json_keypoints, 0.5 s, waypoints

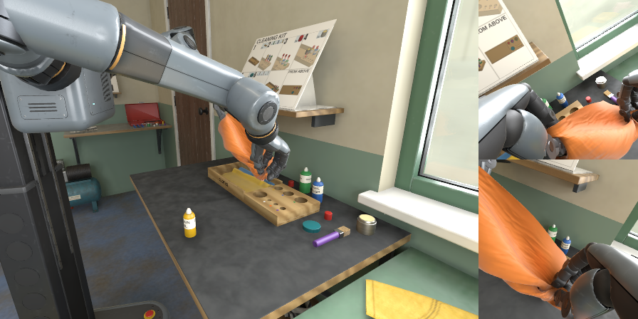R 531 -237 207, -19 33 -92, 86 51 0, 0, tips 15 53 118, 25 62 125, 6 65 124, -14 59 121. L 478 -105 310, 6 -20 -98, -97 -25 -1, 0, tips 12 -39 123, 24 -47 124, 6 -51 125, -13 -48 121. Camera 375 -814 417, 18 94 -29, 98 -19 -1
{"right": {"points": [554.3, -276.3, 318.2, 522.8, -242.0, 207.2, 540.0, -231.8, 207.3], "thumb": [14.8, 52.9, 117.8], "index": [24.8, 61.8, 124.6], "middle": [5.6, 65.2, 124.2], "ring": [-13.6, 58.7, 121.1]}, "left": {"points": [471.3, -80.9, 426.8, 468.7, -107.7, 309.5, 488.1, -102.7, 309.6], "thumb": [12.3, -39.1, 123.5], "index": [23.5, -47.5, 123.9], "middle": [5.6, -51.2, 124.7], "ring": [-12.6, -47.9, 121.1]}}

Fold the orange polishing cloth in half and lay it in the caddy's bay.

{"right": {"points": [553.6, -273.6, 307.0, 516.3, -236.9, 198.1, 540.3, -223.0, 198.1], "thumb": [17.4, 32.4, 121.3], "index": [25.8, 69.3, 123.6], "middle": [5.6, 74.8, 123.7], "ring": [-15.1, 75.4, 122.1]}, "left": {"points": [471.2, -80.8, 427.0, 468.4, -107.7, 309.6, 488.3, -102.6, 309.7], "thumb": [22.5, -79.6, 100.1], "index": [21.6, -25.0, 111.4], "middle": [5.6, -38.1, 117.8], "ring": [-13.1, -47.8, 121.1]}}
